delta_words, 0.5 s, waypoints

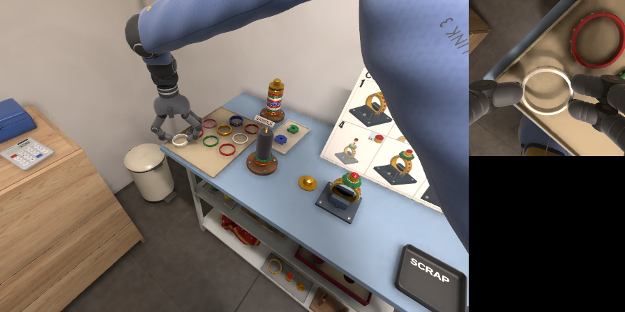R -196 501 590, 1 100 0, 99 -1 11, 47, tips 0 -36 161, 15 33 160, -15 34 161. Camera 531, 0 71 71, 100 0 0

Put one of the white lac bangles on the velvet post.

R right 80 up 66 near 27 cw 14 close 15t500505497i500496499m500495499
